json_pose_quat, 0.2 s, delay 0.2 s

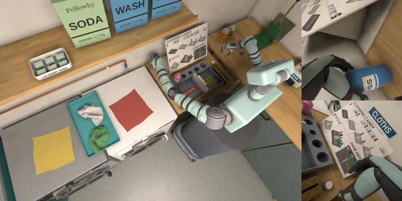R 398 -341 185, 0 0 -100, 94 34 0, 42, tips 13 12 104, 18 66 105, 3 67 105. L 733 136 89, 64 17 -75, -26 96 0, 60, tips 12 -2 105, 18 -74 105, 3 -75 105. Base. Camera 71 708 1234, 29 -26 -92, -58 -81 4
{"right": {"position": [0.398, -0.341, 0.185], "rotation": [0.000, -0.574, -0.819, -0.001], "gripper": 0.042, "thumb": [0.013, 0.012, 0.104], "index": [0.018, 0.066, 0.105], "middle": [0.003, 0.067, 0.105]}, "left": {"position": [0.733, 0.136, 0.089], "rotation": [0.353, -0.124, 0.926, 0.047], "gripper": 0.060, "thumb": [0.012, -0.002, 0.105], "index": [0.018, -0.074, 0.105], "middle": [0.003, -0.075, 0.105]}, "base": [0.000, 0.000, 0.000]}

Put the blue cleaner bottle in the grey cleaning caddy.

{"right": {"rotation": [0.001, -0.574, -0.819, -0.001]}, "left": {"position": [0.734, 0.136, 0.089], "gripper": 0.046, "thumb": [0.012, -0.008, 0.105], "index": [0.018, -0.066, 0.105], "middle": [0.003, -0.067, 0.105]}}
